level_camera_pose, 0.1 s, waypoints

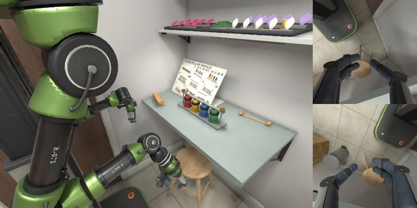R 25 623 369, 10 99 3, -87 8 48, 34, tips 0 -26 146, 12 25 146, -12 25 147. L -198 602 820, 6 100 3, 3 -3 100, 23, tips 0 20 145, 12 -20 146, -12 -19 146. Base. Camera 1484, -4 52 85, 100 8 0
R506656342510599503413508548034t500500500i500500500m500500500 L450650455506600503503497600023t500500500i500500500m500500500 B500500500

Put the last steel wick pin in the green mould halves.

R506656342510599503413508548035t500500499 L433656456507599508491493599022m500499500
